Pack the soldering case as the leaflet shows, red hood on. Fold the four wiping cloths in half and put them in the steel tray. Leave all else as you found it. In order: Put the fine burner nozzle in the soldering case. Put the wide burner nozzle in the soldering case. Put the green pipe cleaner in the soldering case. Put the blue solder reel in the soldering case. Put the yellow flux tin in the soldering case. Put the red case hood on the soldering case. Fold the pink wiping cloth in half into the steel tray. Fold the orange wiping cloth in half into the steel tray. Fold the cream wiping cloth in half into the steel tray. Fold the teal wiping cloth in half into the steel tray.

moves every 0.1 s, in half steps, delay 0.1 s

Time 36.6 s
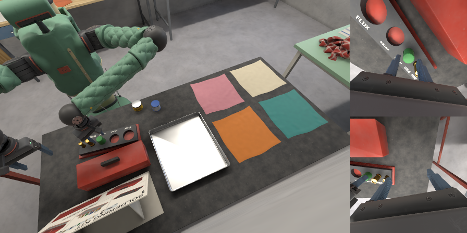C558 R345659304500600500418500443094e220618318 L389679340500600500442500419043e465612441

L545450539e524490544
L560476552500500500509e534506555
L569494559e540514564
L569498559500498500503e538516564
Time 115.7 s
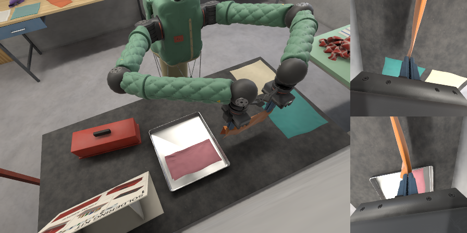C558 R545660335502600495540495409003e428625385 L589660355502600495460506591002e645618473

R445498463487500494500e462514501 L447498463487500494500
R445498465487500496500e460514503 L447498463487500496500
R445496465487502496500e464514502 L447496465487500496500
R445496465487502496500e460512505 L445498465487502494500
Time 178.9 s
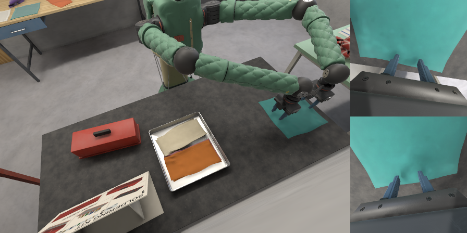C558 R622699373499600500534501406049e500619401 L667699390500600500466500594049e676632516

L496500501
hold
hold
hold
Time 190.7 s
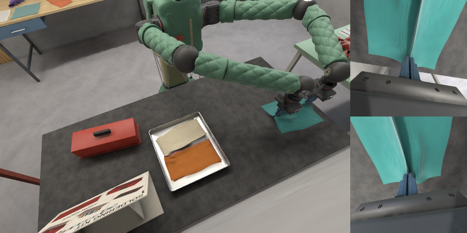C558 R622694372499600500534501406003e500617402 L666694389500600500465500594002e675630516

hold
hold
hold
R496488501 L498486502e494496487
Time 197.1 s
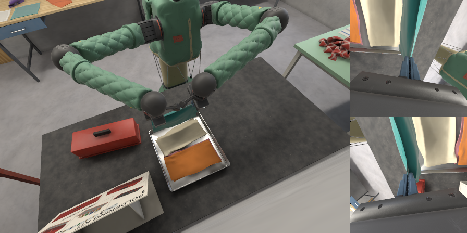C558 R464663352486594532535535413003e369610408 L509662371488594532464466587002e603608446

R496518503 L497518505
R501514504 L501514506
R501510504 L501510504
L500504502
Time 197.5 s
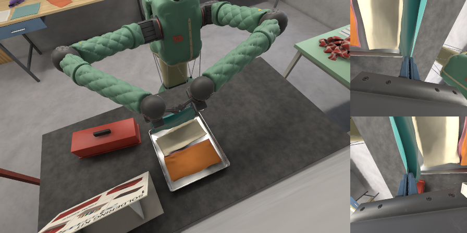C558 R463667352486594532535535413003e367612408 L507667371488594532465466587002e602610445

hold
hold
hold
hold
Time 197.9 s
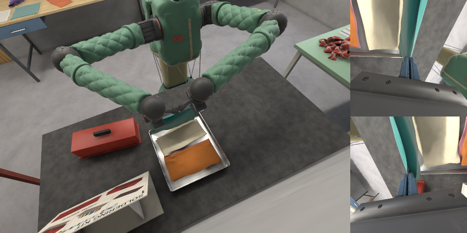C558 R463667352486594532535535413003e367612408 L507667371488594532465466587002e602610445

hold
R505496503 L505498505
R505496505
L505496505
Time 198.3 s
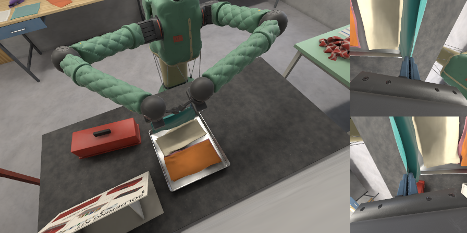C558 R464667352486594532535535413003e368612408 L508667371488594532465466587002e603610445

hold
hold
hold
hold
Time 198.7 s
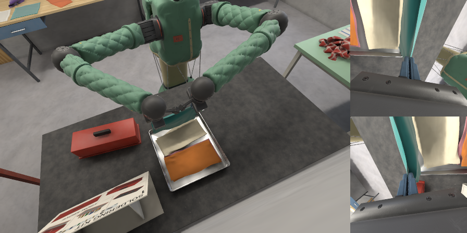C558 R464667353486594532535535413003e368612408 L508667371488594532465466587002e603610445

hold
hold
hold
hold
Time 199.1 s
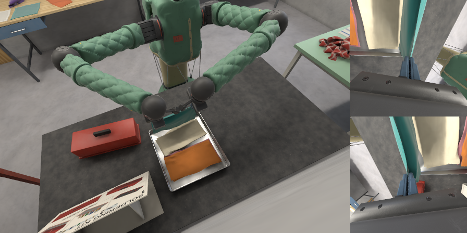C558 R464667353486594532535535413003e368612408 L508667371488594532465466587002e603610445

hold
R500504502 L501502504
R502514502 L503510504
R502528502 L504518501
R504534501 L504520499
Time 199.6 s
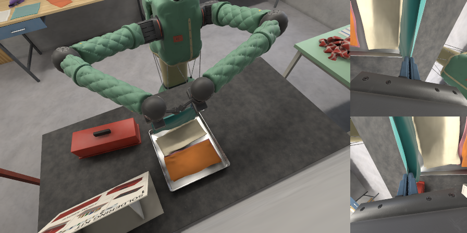C558 R464669352486594532535535413003e368613408 L508668371488594532465466587002e603611445

R505532495e520512484 L505520495502498502500
R508524488502500500500 L508518490
R511516482502498502500 L510516486502498502500e483524487
R511512480504498501500 L509512484504498501500e479522485
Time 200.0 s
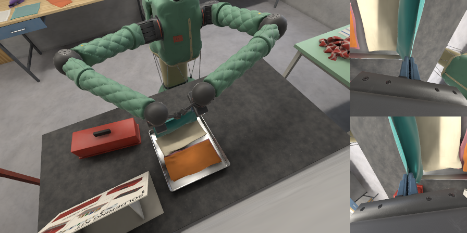C558 R465676351486593533535536413003e369615406 L509673369487594533464465586002e604615444

R511510480502498502500 L509510484504498501500e479524483
R509510480502498502500 L509512484504498501500e479526483
R509510482503498504500 L509514484502500502500
R509510482 L509514482502500502500
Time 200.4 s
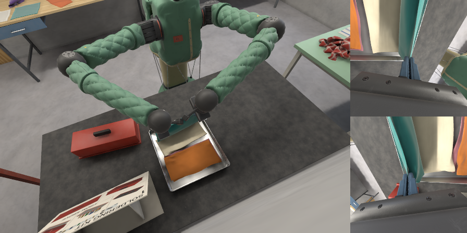C558 R467679346485592535536538415003e374615403 L511676366485592535463462585002e602617443

R511510482502498502500 L509512482502498502500
R509510480504498501500 L509514484504498501500
R509510482 L509514484
R509510482502500502500 L509514484502500502500
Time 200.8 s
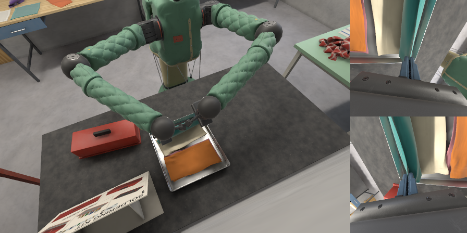C558 R469682342483591537537541416003e379617400 L512680361484591537463459584002e600621441

R509510484503500504500e541508479 L509512484502500502500
R509510482505498503500e545508478 L509514484505498503500
R509512482 L509514484
R509514482502500502500 L509516484502500502500
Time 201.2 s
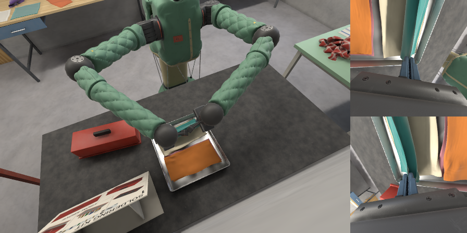C558 R471685337481590540537544418003e385618397 L514684357482590540463456582002e597626439

R507512484502500502500 L507516484502500502500
R507514484502500502500 L508518486504500501500
R510516486502500502500 L508516486
R510514486502500502500 L508516486502500502500e464524482
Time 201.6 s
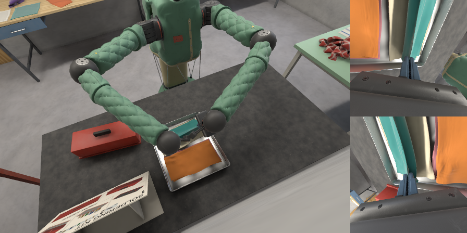C558 R472688334481589541536546419003e389619395 L516687354481589541464454581002e595629438

R508512486502500502500 L510516486502500502500
R507514484504500501500 L510516486502500502500
R507514484 L508516486504500501500
R507514484502500502500 L507518484
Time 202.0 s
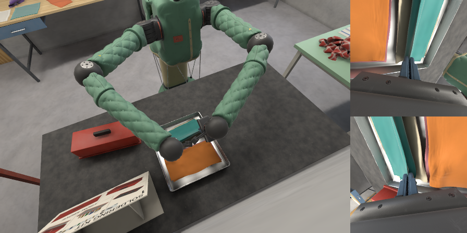C558 R474692330480588544536548420003e393622393 L517691350480588543464453580002e592631436

R506512489502500502500e542516483 L506516487
R506510491502500502500 L506510491502500500500
R505504495 L505506495
R501502496500500502500 L504504497500500502500
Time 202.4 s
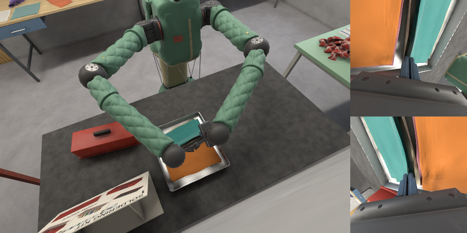C558 R475695327479587546535550421003e398623391 L519695347480587545464450579002e588635434

hold
hold
hold
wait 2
R502494502 L502498502
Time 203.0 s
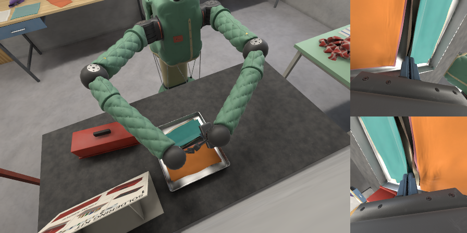C558 R475696326479586546535550421003e399623391 L519696346479587545465450579002e588636434

R502490500500498500500 L502498502502498500500
R504486497
R503484495500496500500 L500494502500496500500
R505486495500494500500 L500494502500494500500
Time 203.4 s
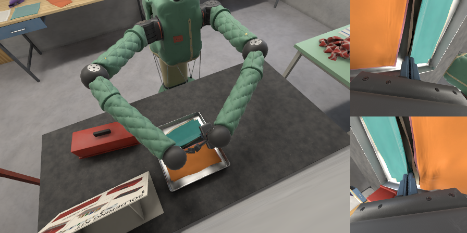C558 R476695325479586546536550421003e399623390 L519696346479586546464450578002e588636434

R505490493500492500500 L501494504500494500500
R506494491500492500500 L501496504500492500500
R506496491500492500500 L501496504500492500500
R505496493500494500500 L501496504500494500500
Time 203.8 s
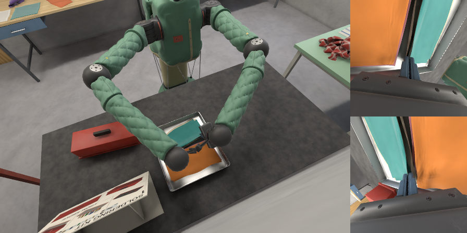C558 R477693323476586545540550423003e402623390 L519696346477587544460450577002e589636435

R503496495500496500500 L501496504500494500500
hold
R502496502498498502500
hold
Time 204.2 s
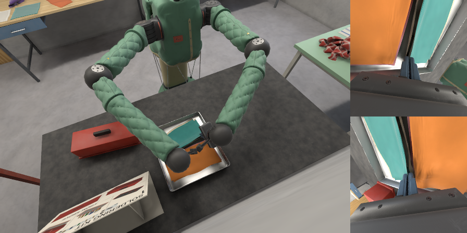C558 R477693322475586544542550424003e404623389 L519695346476587544457450575002e591636435

hold
hold
R500504502 L502500502
R500510500 L502504502
R500512500e525516492 L500506502
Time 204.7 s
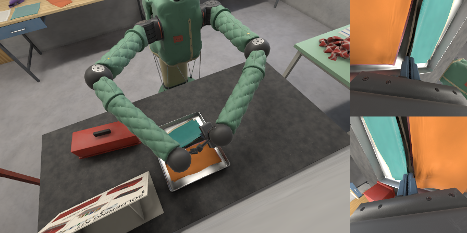C558 R477694322475586543542550424003e404623389 L519696346476587544457450575002e591636435

R502508500 L500502502
R502504502
L503496504
L501498504
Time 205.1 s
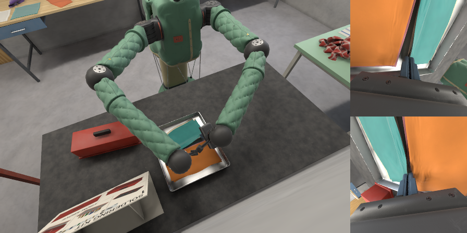C558 R477697321474586543542550424003e405624389 L519697345476587544457450575002e590637435

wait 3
R501496504500500500513 L501496504500500500513
hold
hold
R500496502
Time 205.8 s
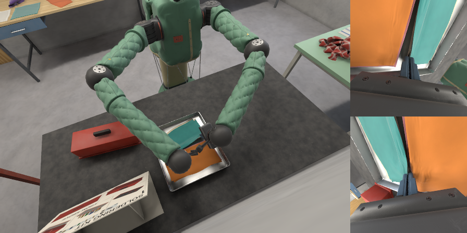C558 R477697321475586544542550424016e405624389 L519697346476587544457450575012e590637435

hold
hold
R500492502 L502494502
R502488500 L504490499e474508492
R505482495 L505482495e468504489
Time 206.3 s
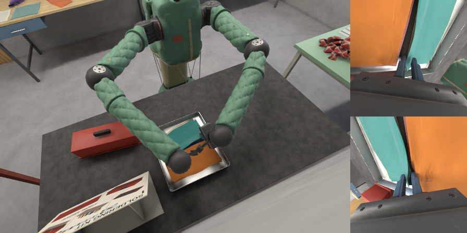C558 R477696321475586544542550425016e405624389 L519697345476586544457450575015e590637435

R507476493 L507476493
R508468488 L508470490
R510462486 L510464486
R510468488 L508468488
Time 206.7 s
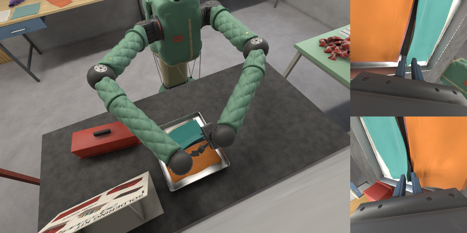C558 R479691318475586544542550424016e408622388 L520691342475586544457450575015e588634434

R506480497 L505482495
hold
R500496502
hold
R500488502500500500504 L503486504498500500505
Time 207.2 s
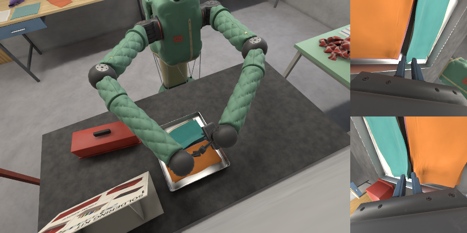C558 R479689317475586544542550425016e409622388 L521689341476586544457450575015e587634434

R500472502e526498495 L502470502
R502450502500500500511 L504444501500500500514
R504430501 L505424503e462476494
R508426509498500498510 L515418514498500500510
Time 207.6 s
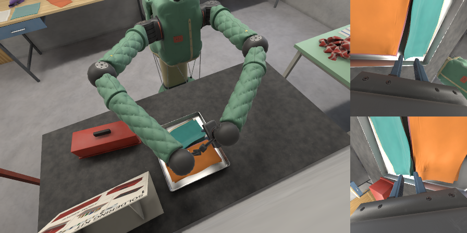C558 R480681317475586544542551425027e410618389 L522680341476587544457450575029e586629435

R514426522495500497500 L530428533493502497500
R523442541493502497508e499482506 L547450551489502496508
R534462555489504496500e489482508 L555468561487504494500
R538476564487504494508e483488507 L559482569489504494507
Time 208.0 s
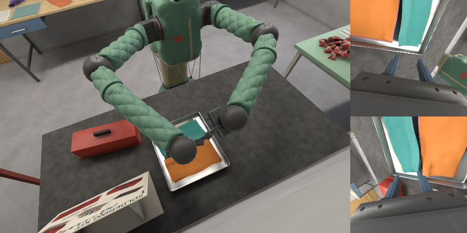C558 R484669324477589539542545422045e406611392 L530669350479590538457457579047e601619442

R536484567487504494500e479494508 L557486569489504494500
R536488567488504492508e483498505 L559488569489504494508
R538486568488504492500e487492506 L559486569487502494500
R538486568489504494507 L561486570487502494507
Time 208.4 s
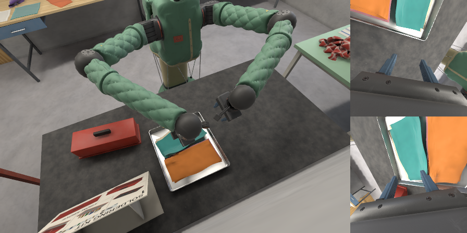C558 R491667335482593532542537417061e400609394 L540667362483593531457464583062e615614451

R539486570487504494500 L561484570489504494500e568488553
R540486568486504492508 L561486568489504494507e562486554
R538486566488504492500 L558486567489504494500e561488556
R536486569489504494508 L559486569487504494508e561490560
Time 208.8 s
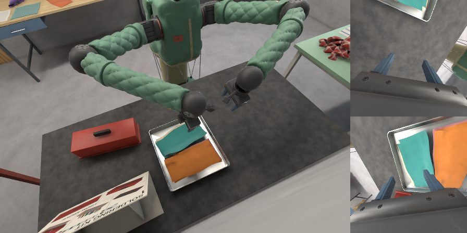C558 R500665351488597523541526413076e394604398 L554665377489597522458476587076e636608468

R538484568487502494500 L559486569489504494500e557494559
R538486568487502494507 L559486569489504494507e558496563
R538486568488504492500 L559486569489502494500e556498565
R538484566488504492508 L559486569489502494508e552500566
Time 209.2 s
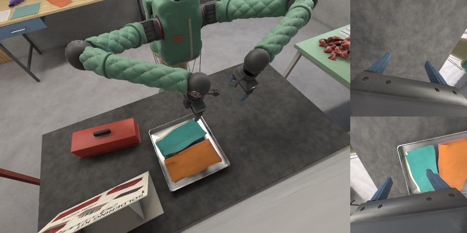C558 R507662363491599515540517410091e393601399 L565663389493599514460484590091e646605479

R538486566489504494500 L559484569489504494500e551502570
R538486564489502494506 L556486565489504494505e549504569
R533486559489502494500 L551486560489504496500e541504562
R527488550491502495504 L543490549491502495504
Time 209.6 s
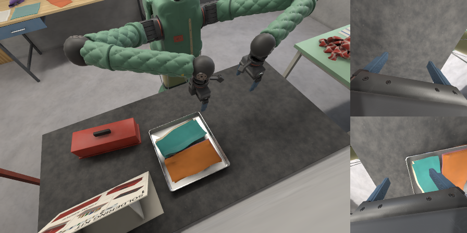C558 R515660377497600505539506408105e393597402 L578660404497600505461495592104e659604499

R521492541493502497500 L534492541493502497500
R517494529493502497500 L526492532495502497500
R512494522495502497500 L518492523
R507494515 L511494516498500498500
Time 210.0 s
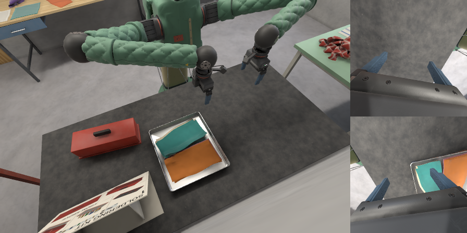C558 R519659384499600501538501407109e395595402 L584659411499600501462499593108e664605508

R501496508 L505496507498500498500
L501498504
hold
R498496502
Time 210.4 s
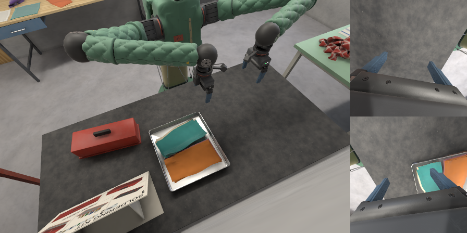C558 R520659384499600501537501407109e395594402 L585659412500600500462500593108e665605509

hold
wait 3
R498498500 L496498501
hold
hold
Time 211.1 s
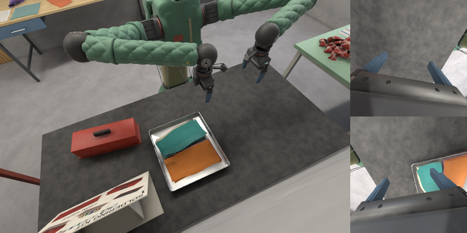C558 R519659384499600501537501407109e395595402 L584659411500600500462500593108e665605509

R498498502
hold
hold
hold
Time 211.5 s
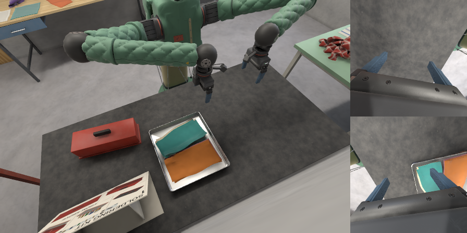C558 R519659384499600501537501407109e395595402 L584659411500600500462500593108e665605509

hold
hold
hold
hold
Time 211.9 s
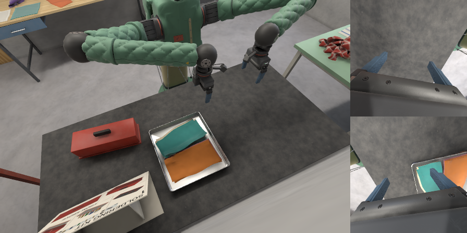C558 R519659384499600501537501407109e395595402 L584659411500600500462500593108e665605509

done
